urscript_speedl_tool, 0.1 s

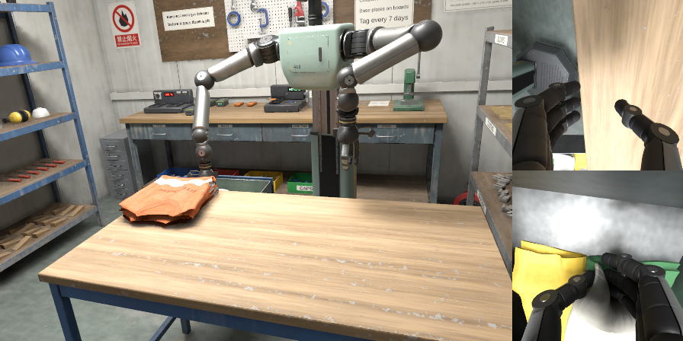R -294 752 1793, -1 100 -9, 13 9 99, 7, tips 0 -10 142, 23 14 145, 0 14 146, -23 16 145. L 303 486 1386, 0 100 0, -41 0 -91, 45, tips 0 32 145, 23 -31 147, 0 -31 146, -23 -31 147. Base. Camera 1449, -3 33 94, 100 8 0

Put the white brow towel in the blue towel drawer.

speedl(in_tool([0.000, 0.000, 0.000, 0.00, 0.00, 0.00]), a=5) # right
rq_move(255) # right
set_thumb([0.000, 0.026, -0.003]) # right
set_index([0.000, -0.011, 0.000]) # right
set_middle([0.000, -0.013, 0.000]) # right
set_ring([0.000, 0.000, 0.000]) # right
speedl(in_tool([0.000, 0.000, 0.000, 0.00, 0.00, 0.00]), a=5) # left
rq_move(164) # left
set_thumb([0.000, 0.000, 0.000]) # left
set_index([0.000, 0.000, 0.000]) # left
set_middle([0.000, 0.000, 0.000]) # left
set_ring([0.000, 0.000, 0.000]) # left
set_base([0.000, 0.000, 0.00])
